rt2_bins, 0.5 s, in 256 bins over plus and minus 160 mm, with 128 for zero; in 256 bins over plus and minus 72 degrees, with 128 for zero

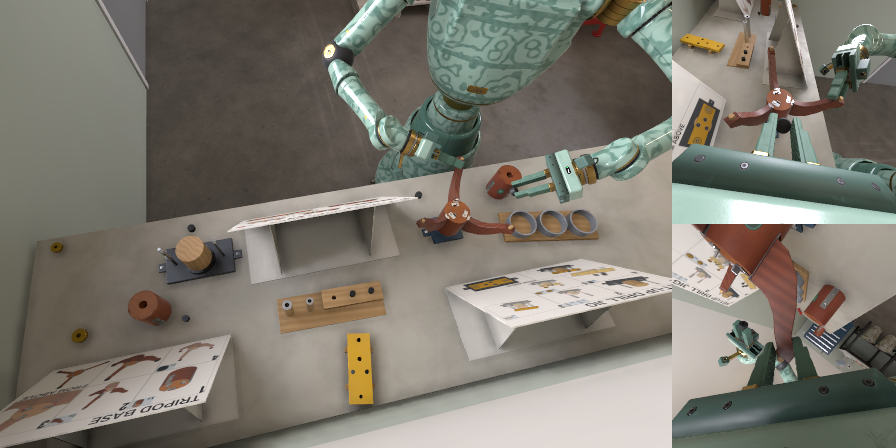R 454 -48 166, 9 98 -20, -64 -10 -76, 25. L 534 92 217, 21 -79 -57, -97 -26 0, 19. Base. Camera 1074 -281 966, -42 -5 -91, -21 98 4

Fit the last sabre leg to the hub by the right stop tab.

0 128 128 123 128 128 128 255 128 128 128 128 128 128 255 128 128 128
